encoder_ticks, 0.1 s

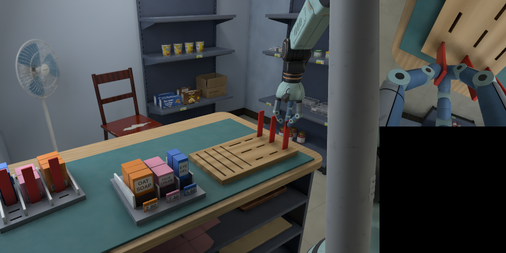R joints 36 14 106 7 53 -36, 356 -260 993, 0 0 -100, 100 -6 0, 2, tips 0 -11 146, 6 5 144, -5 5 145. Torso joints 246. Base. Camera -195 536 1378, 76 -52 -40, -57 -82 -3
2457,2203,3259,2125,2647,1636,2,0,-11,146,6,5,144,-5,5,145,246,0,0,2048

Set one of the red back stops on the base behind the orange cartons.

2457,2201,3258,2125,2650,1636,16,0,12,132,-14,-10,127,16,-11,126,247,0,0,2048
